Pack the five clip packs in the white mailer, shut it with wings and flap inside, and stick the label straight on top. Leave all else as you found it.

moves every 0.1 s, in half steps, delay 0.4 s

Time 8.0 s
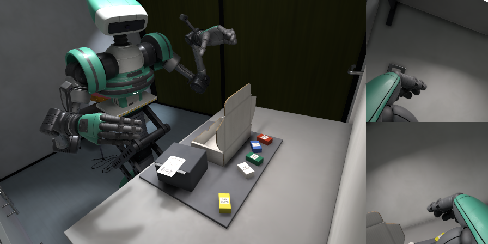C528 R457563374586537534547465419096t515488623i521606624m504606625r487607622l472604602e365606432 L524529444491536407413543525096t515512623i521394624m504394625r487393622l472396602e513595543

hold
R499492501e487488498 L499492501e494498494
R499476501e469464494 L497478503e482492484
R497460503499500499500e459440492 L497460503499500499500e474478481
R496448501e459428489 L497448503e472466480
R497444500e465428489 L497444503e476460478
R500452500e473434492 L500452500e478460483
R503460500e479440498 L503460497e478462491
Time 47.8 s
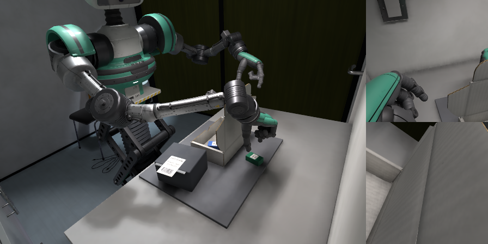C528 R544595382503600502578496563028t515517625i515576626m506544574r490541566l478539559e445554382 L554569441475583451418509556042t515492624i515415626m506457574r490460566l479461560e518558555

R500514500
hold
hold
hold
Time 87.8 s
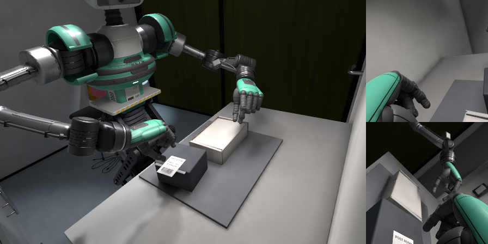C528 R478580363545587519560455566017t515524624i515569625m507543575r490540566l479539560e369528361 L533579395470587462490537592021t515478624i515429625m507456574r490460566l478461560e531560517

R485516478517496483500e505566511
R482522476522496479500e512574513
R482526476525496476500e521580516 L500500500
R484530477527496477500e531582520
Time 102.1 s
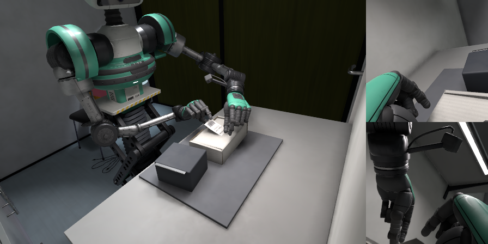C528 R513590417550527418511404475007t515530624i515561625m507544574r490540566l479539560e411595423 L526592400471587460489538592021t515478625i515429625m507456574r490460566l478461560e527564525

Rt500500501
R499500501
R497500503
hold
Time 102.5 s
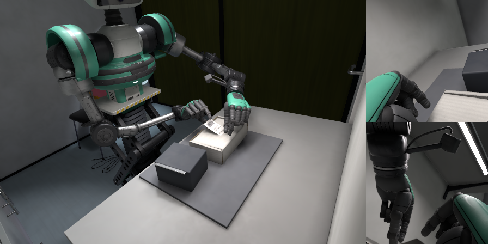C528 R512590418550527418511404475007t515530624i515561625m507544574r490540566l479539560e410595423 L526592401471587460489538592021t515478625i515429625m507456574r490460566l478461560e527564525

hold
Rt501500499
Lt496510500
hold
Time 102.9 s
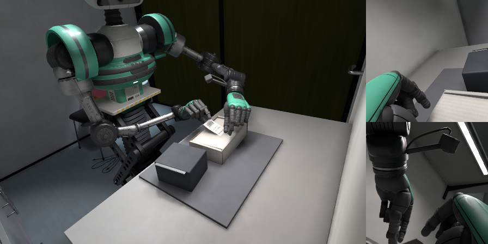C528 R512590418550527418511404475007t515530625i515561625m507544574r490540566l479539560e410595423 L526592401471587461489538592021t515478624i515429625m507456574r490460566l478461560e527564525

R500500500 Lt496510501
R497500503
Lt496509501
R499500501
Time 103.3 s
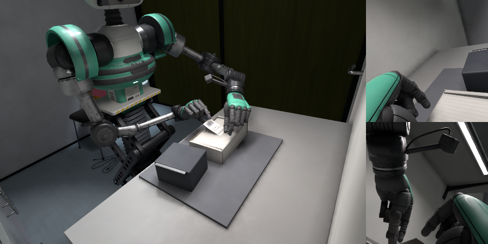C528 R512590418550527418511404475007t515530624i515561625m507544574r490540566l479539560e410595423 L526592401471587461489538592021t515478624i515429625m507456574r490460566l478461560e527565525

hold
Lt496509501
hold
Rt499500500 L501508501
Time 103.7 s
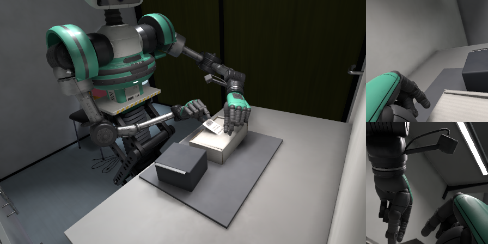C528 R511589419550527418511404475007t515530624i515561625m507544574r490540566l479539560e410595423 L526592401471587461489538592020t515478624i515429625m507456574r490460566l478461560e527565525

R504496499 L501502501
R506492497 L503492500
R509488495 L503480500
R510488493 L503474500t498504500
R514490489e513496490 L501478499t502495500
R516494488 Lt503493499
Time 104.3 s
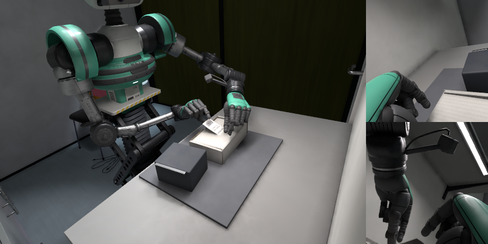C528 R512589418550527418511404475007t515530624i515561625m507544574r490540566l479539560e410595423 L526592401470587461489537592022t514479625i515429625m507456574r490460566l478461560e527564525

R516498485 L499496499t503493499
R514502489t501500501
R510506493
R503510497
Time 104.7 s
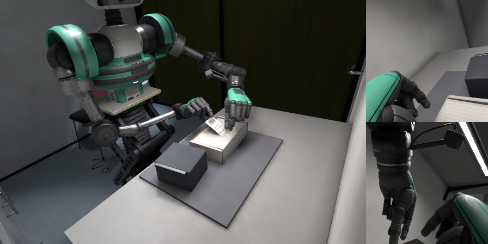C528 R514587417550527418511404475007t515530624i515561625m507544574r490540566l479539560e411595423 L527588401471587461489537592025t513483625i515429625m507456574r490460566l478461560e528563525

R500510500
R500508500
Rt500500499
hold
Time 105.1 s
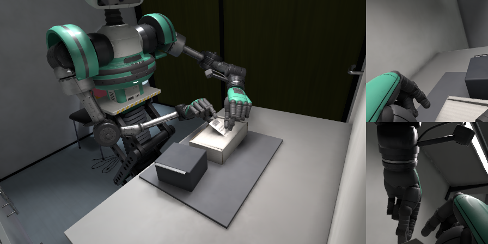C528 R517588414550527418512404475007t515530625i515561625m507544574r490540566l479539560e413594422 L527588400471587461489537592020t515478624i515429625m507456574r490460566l478461560e528563525

hold
hold
hold
Rt499500500
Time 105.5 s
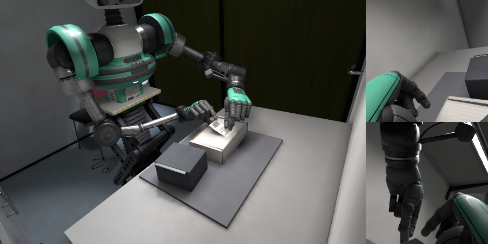C528 R517589414550527418511404475007t515530625i515561625m507544574r490540566l479539560e414594422 L527588400471587461489537592020t515478624i515429625m507456574r490460566l478461560e528563525

R497500500
hold
hold
hold
L497508503
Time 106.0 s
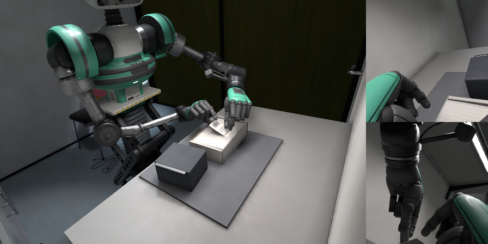C528 R517589414550527418511404475007t515530624i515561625m507544574r490540566l479539560e414594422 L527588400471587461489537592020t515478624i515429625m507456574r490460566l478461560e528563525

L494518506
L494522506
L497522503
L500516500
Rt501500501 L500512500
